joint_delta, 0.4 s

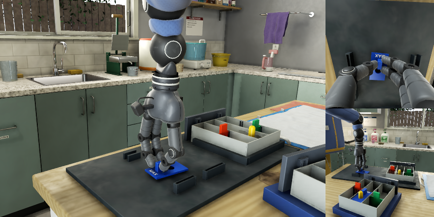R joints 109 34 -115 121 -66 7 68, 637 -107 49, -2 7 -100, -28 96 7, 6, tips 0 -15 176, 15 14 177, -15 13 178. Torso joints 705. Camera 414 -683 333, 35 90 -25, 93 -36 2

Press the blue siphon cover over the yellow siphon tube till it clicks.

R514468516423475541629494t500515493i500489495m500487495
